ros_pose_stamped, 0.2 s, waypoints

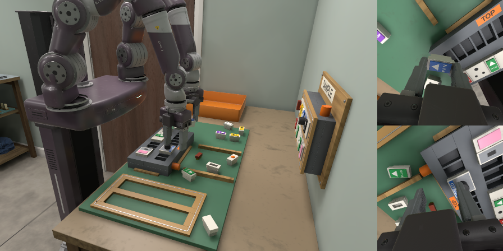R 365 -74 100, 0 0 -100, -95 30 0, 55. L 352 110 120, 0 1 -100, -74 -67 -1, 44. Base. Camera 630 -747 481, -28 87 -40, 95 32 3
right_pose: {position: {x: 0.3646, y: -0.0737, z: 0.1004}, orientation: {x: 0.591, y: -0.807, z: -0.001, w: 0.002}}
right_gripper: {position: 0.0548}
left_pose: {position: {x: 0.3520, y: 0.1097, z: 0.1195}, orientation: {x: -0.915, y: 0.404, z: 0.003, w: 0.006}}
left_gripper: {position: 0.0438}
base: {forward: 0.0000, left: 0.0000, turn_left: 0.000}

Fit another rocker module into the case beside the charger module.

right_pose: {position: {x: 0.3953, y: -0.0952, z: 0.0996}, orientation: {x: 0.555, y: -0.832, z: -0.001, w: 0.002}}
left_pose: {position: {x: 0.3410, y: 0.0581, z: 0.1187}, orientation: {x: -0.841, y: 0.542, z: 0.002, w: 0.000}}
left_gripper: {position: 0.0338}
base: {forward: 0.0001, left: 0.0000, turn_left: 0.000}
